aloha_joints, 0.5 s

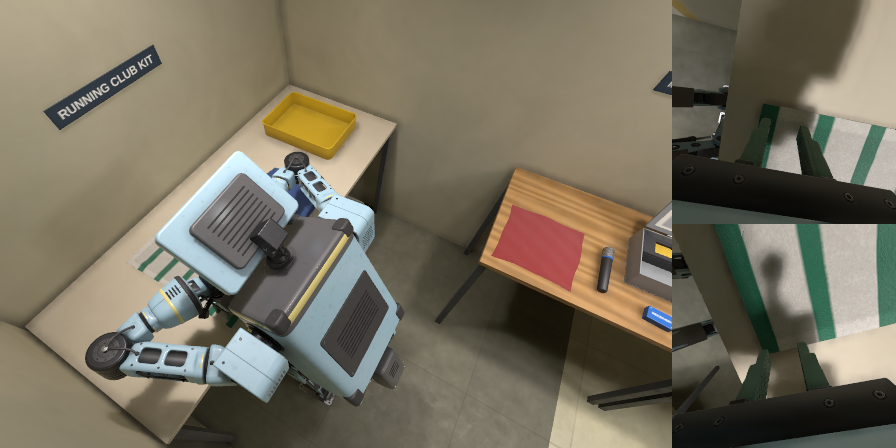R joints 114 33 -85 137 87 -95 13, 328 -105 60, 0 0 -100, 100 0 0, 34. L joints 128 33 -99 139 -88 94 15, 318 151 60, 1 21 -98, 100 0 1, 34. Torso joints 345. Base. Camera -218 289 1204, 28 -48 -83, -86 -51 0
[2.230, 0.577, -1.729, 2.421, -1.532, 1.642, 0.269, 0.31, 1.998, 0.584, -1.487, 2.384, 1.515, -1.655, 0.223, 0.31, 0.345, 0.000, 0.000, 0.000]

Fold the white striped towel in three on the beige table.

[2.155, 0.565, -1.796, 2.434, -1.650, 1.616, 0.306, 0.31, 1.943, 0.585, -1.570, 2.396, 1.404, -1.619, 0.232, 0.31, 0.344, 0.000, 0.000, 0.000]
